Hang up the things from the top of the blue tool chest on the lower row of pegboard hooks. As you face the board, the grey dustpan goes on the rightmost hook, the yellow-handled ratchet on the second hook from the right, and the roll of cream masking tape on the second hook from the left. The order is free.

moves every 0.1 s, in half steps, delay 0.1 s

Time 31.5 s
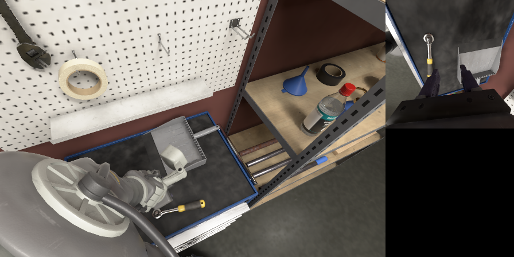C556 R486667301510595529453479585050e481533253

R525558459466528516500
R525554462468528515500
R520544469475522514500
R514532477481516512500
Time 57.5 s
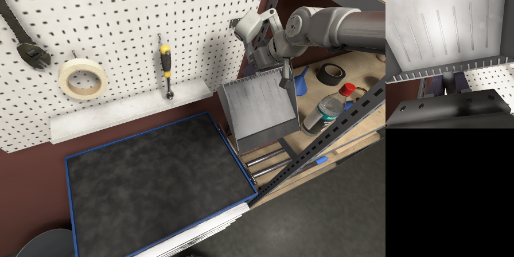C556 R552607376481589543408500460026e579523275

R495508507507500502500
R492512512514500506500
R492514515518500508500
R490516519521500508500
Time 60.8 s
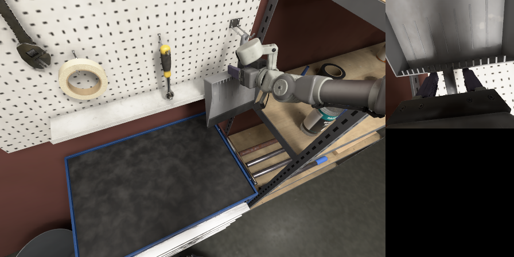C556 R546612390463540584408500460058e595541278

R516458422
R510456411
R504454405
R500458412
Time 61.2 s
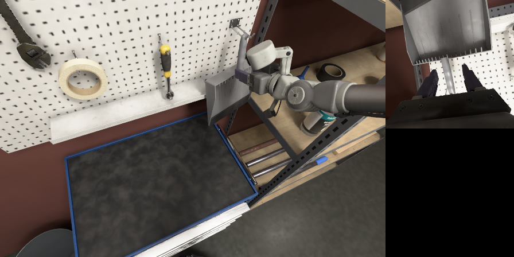C556 R548605377463540584408500460058e598531269

R498468432
R497480457
hold
hold
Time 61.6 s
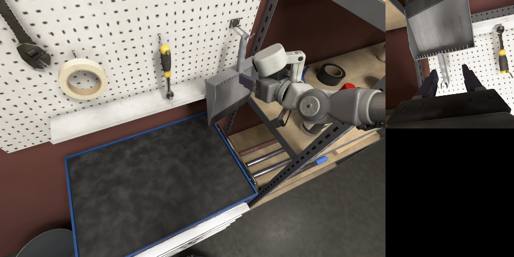C556 R548600366463540584408500460058e598522260

hold
hold
hold
hold
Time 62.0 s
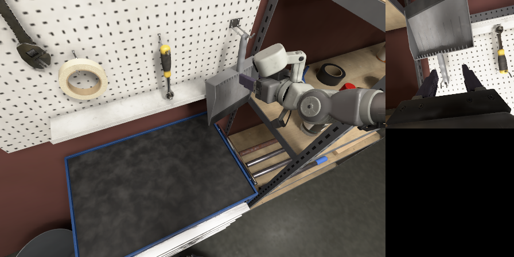C556 R548600366463540584408500460058e598521259

hold
hold
hold
hold
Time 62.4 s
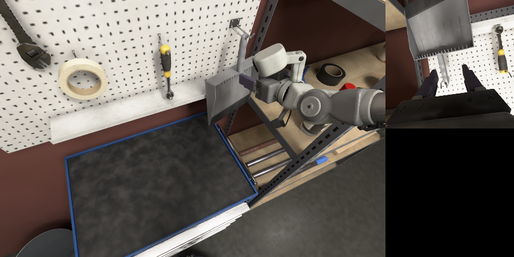C556 R548600366463540584408500460058e598521259

done
